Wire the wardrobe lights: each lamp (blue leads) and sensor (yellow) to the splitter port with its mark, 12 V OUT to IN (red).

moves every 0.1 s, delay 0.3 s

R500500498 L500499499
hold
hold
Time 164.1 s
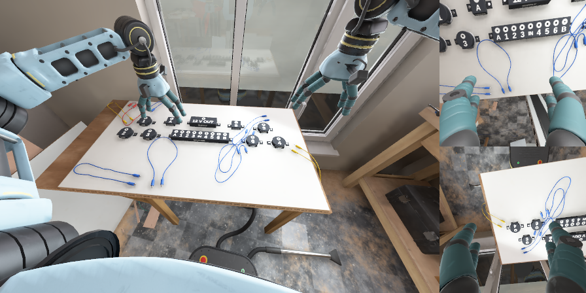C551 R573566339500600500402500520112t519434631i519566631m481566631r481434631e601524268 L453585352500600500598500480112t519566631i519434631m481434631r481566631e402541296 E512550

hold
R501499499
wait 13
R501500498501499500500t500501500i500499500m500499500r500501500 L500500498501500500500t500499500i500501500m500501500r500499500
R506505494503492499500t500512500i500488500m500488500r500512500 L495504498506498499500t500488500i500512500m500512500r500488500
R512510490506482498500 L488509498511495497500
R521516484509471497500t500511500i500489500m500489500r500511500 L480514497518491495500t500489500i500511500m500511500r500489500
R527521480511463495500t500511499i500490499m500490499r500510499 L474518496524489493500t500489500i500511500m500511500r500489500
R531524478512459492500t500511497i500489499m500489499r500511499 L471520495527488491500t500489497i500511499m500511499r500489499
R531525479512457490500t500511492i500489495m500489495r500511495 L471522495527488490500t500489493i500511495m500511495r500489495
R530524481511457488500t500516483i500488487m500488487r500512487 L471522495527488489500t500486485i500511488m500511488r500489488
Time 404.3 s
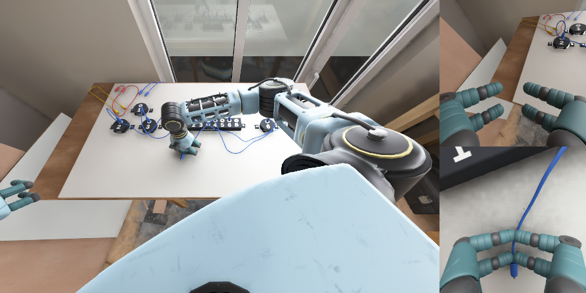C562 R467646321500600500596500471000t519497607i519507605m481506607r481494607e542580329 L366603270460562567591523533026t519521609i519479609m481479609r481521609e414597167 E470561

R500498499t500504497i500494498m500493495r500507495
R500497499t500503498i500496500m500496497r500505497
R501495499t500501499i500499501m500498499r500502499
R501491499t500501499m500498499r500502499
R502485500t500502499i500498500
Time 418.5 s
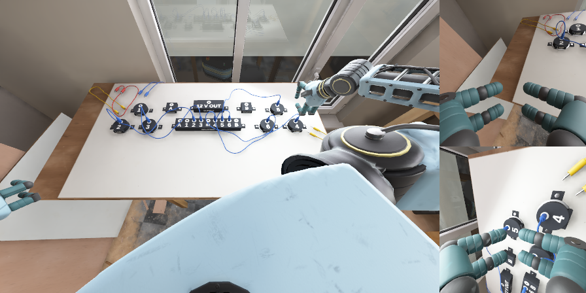C562 R588616358493589544498544410015t519485609i519515609m481516609r481485609e618535269 L366603270460562567591523533026t519521609i519479609m481479609r481521609e414597167 E470561

R539502473477533504500
R545504484477533502500
R548511491478531501500
R542528497484522499500
R533545498
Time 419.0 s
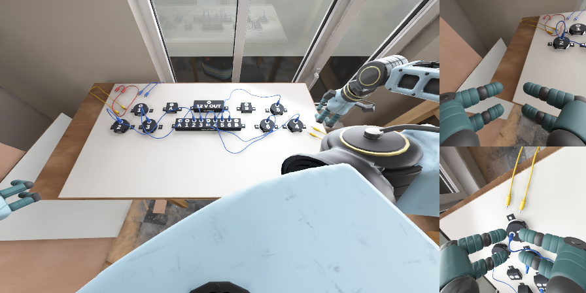C562 R605617343498599514449511415015t519485609i519515609m481516609r481485609e617532266 L366603270460562567591523533026t519521609i519479609m481479609r481521609e414597167 E470561

R522548499
R514539498
R507523498499500499500
hold
R500502499500500499500
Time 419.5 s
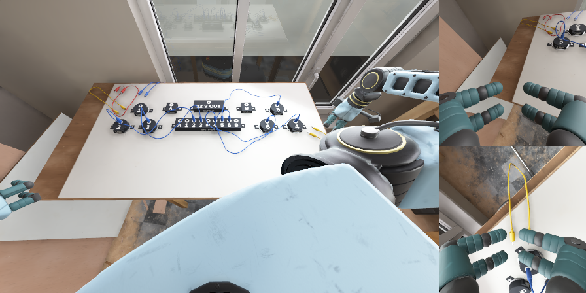C562 R618631342499600501433500426015t519485609i519515609m481516609r481485609e617536275 L366603270460562567592523533026t519521609i519479609m481479609r481521609e414597167 E470561

hold
hold
hold
hold
hold
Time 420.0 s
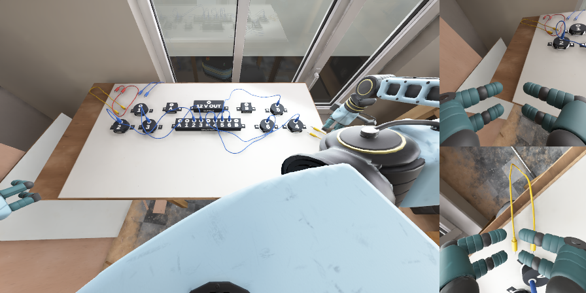C562 R620635341500600500433500426015t519485609i519515609m481516609r481485609e617538278 L366603270460562567591523533026t519521609i519479609m481479609r481521609e414597167 E470561

R498500500
hold
hold
R500499499
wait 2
R500505498500498500500t500501499i500498499m500498499r500502499
R500510497500496500500t500506496i500491494m500491494r500509494
R500516498500496500500t500502499i500497498m500497498r500503498
